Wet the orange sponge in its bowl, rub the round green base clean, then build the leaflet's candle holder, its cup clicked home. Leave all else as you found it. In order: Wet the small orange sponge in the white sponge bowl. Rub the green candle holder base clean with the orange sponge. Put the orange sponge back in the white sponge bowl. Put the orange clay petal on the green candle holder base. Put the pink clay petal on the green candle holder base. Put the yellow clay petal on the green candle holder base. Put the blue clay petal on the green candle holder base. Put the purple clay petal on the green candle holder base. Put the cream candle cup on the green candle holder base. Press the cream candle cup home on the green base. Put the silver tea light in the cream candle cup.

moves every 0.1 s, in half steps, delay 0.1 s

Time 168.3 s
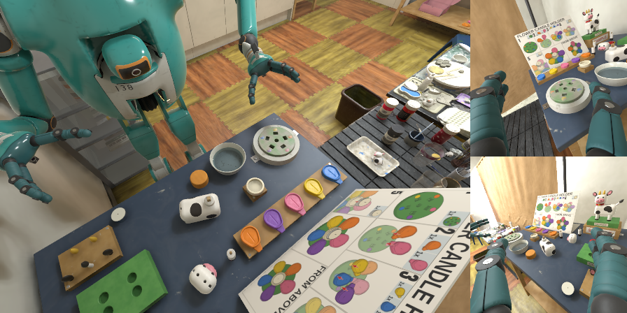C556 R407587307597507476475508403126t500425646i512574647m488574647e325627376 L523607385530508405411538475126t500575645i512426647m488426647e499572509

hold
B500502498
B501506493
B502512487
B502519481
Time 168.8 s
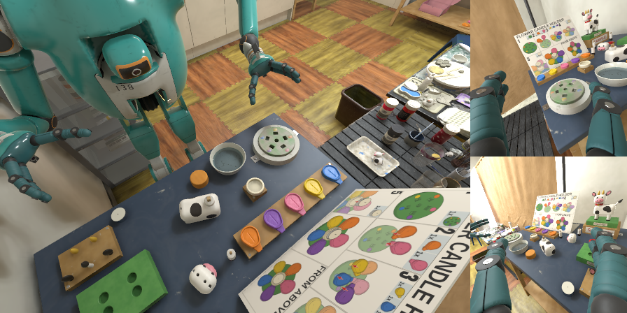C556 R407587307596507475474508404126t500425646i512574647m488574647e325627377 L524607384528508404411539477126t500575645i512426647m488426647e501572509

B503524475
B504528470
B504532467
B504534464
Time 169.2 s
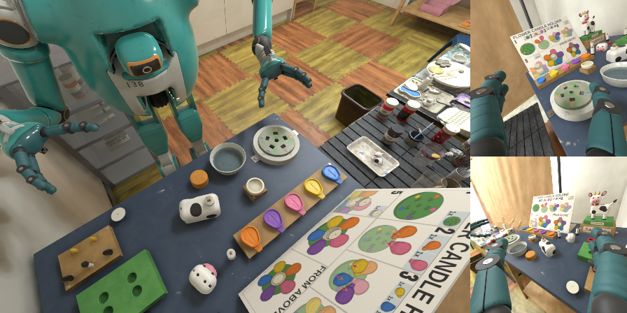C556 R409587312594507466465508407126t500425646i512574647m488574647e335627390 L533607378519508402409539485126t500575645i512426647m488426647e523572504

B505535463
B505534464
B505533465
B504530467
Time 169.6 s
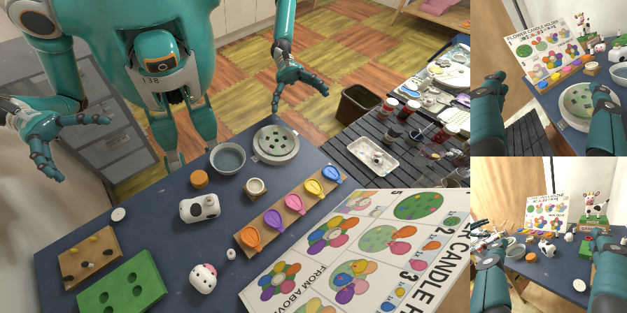C556 R412587318590507457456508410126t500425646i512574647m488574647e344627401 L542607371510508401408538494126t500575645i512426647m488426647e540572498

B503527471
B503522476
B502517482
B501511488
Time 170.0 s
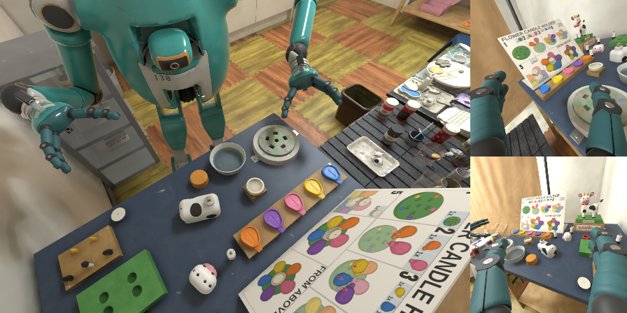C556 R414587322586507449449508414126t500425646i512574647m488574647e354627411 L548607364501508400408538502126t500575645i512426647m488426647e559572490

B501505495
hold
hold
hold
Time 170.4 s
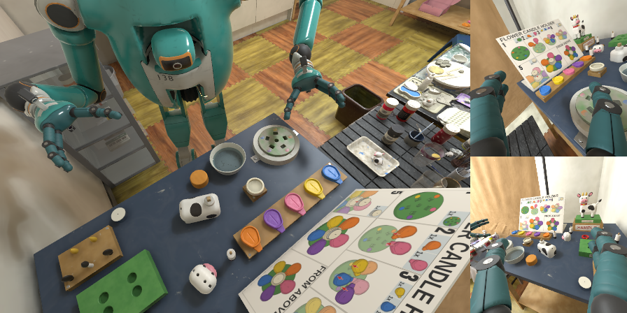C556 R414587322585507448448508415126t500425646i512574647m488574647e357627413 L549607363500508400408538503126t500575645i512426647m488426647e563572488

hold
hold
L498500499
L495500496502504501500
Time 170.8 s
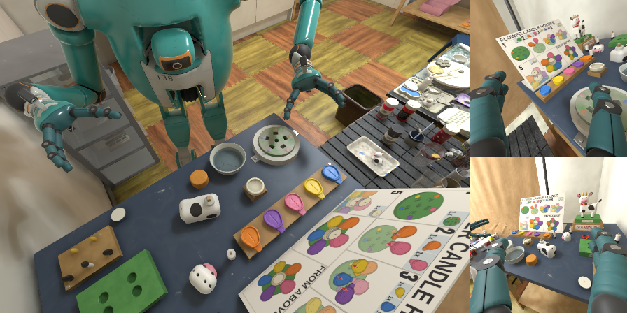C556 R414587322585507448448508415126t500425646i512574647m488574647e357627413 L549607363500508400408538503126t500575645i512426647m488426647e563572488

L491502490503508503500e508500490
L489504485507512505500e509502489
L483506482509516506500e510504485
L480506481513520505500e515500480
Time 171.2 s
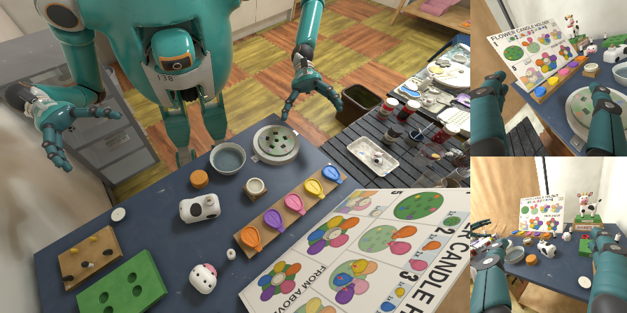C556 R414587322585507448448508415126t500425646i512574647m488574647e357627413 L546608360491512401407535513126t500575645i512426647m488426647e565572486

L479508478517522507500e517502479
L479510477521522506500e519502473
L480512479524522505500e521500470
L486516481528520505500e524500469
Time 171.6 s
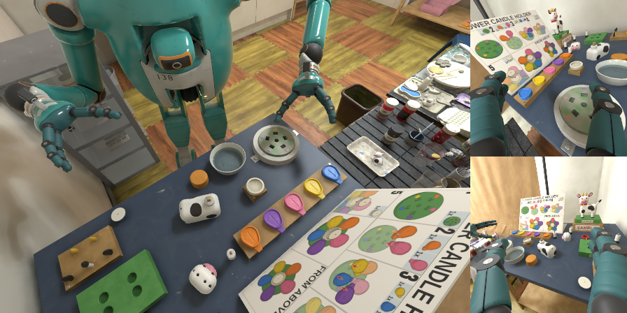C556 R414587322585507448448508415126t500425646i512574647m488574647e357626413 L541610355474526407410528533126t500575645i512426647m488426647e569573480

L495516485533518503500e524496462
L505514487537514500500e523496464
L515512491540508497500e524492462
L526508493542502493500e524488456
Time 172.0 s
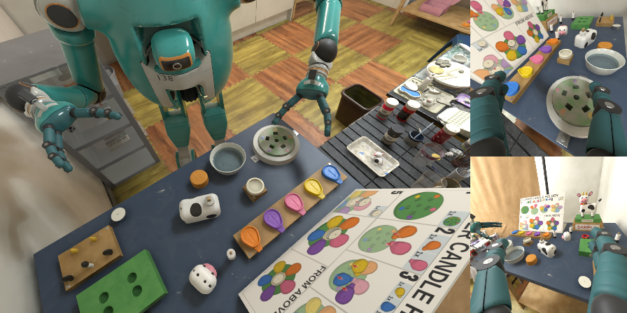C556 R414587322585507448448507415126t500425646i512574647m488574647e357627413 L541614353465549420414516548126t500575645i512426647m488426647e574572472

L539508499544496492500e523490460
L549496501543490489500e522486461
L559488504542482487500e521482459
L565480505539476483500e520482461
